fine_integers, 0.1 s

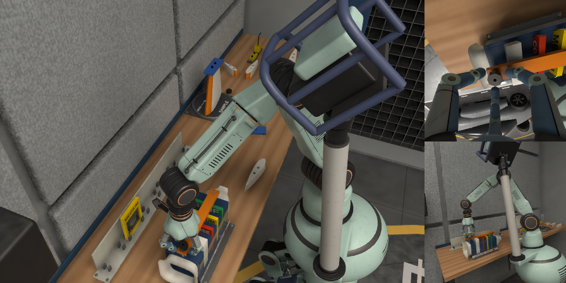R 278 343 173, 0 0 -100, -71 -70 0, 40, tips 0 -28 146, 25 14 147, -24 14 147. Base. Camera -30 873 1148, 28 -67 -69, -92 -39 0
27793,34326,17260,28985,-12092,54,4018,0,-2798,14649,2458,1449,14653,-2423,1356,14668,0,0,0

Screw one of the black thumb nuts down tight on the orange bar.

27778,34312,17276,28976,-12117,54,3215,0,-2198,14649,1958,1149,14653,-1923,1056,14668,-6,-9,0
